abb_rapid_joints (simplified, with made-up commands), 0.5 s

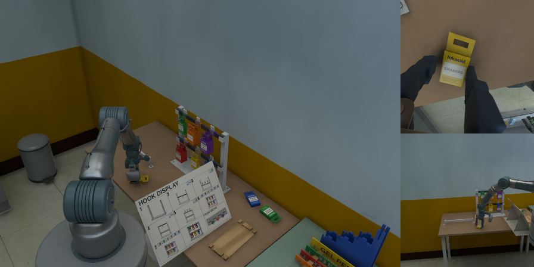R joints -32 79 66 0 35 -96, 589 352 24, 0 0 -100, -78 -62 0, 62. Torso joints 349. Base. Camera -431 -656 1240, 72 43 -55, 52 -86 1
MoveAbsJ [-32.2,78.6,65.7,0.0,35.4,-96.4], v10, fine, tool0;
g_MoveTo 61.6;
Set_torso [349.4];
Set_base [0.0,0.0,0.0];

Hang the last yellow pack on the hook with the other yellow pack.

MoveAbsJ [-32.2,80.0,64.3,0.0,35.4,-96.8], v20, fine, tool0;
g_MoveTo 44.6;
Set_base [-0.1,-0.1,0.0];
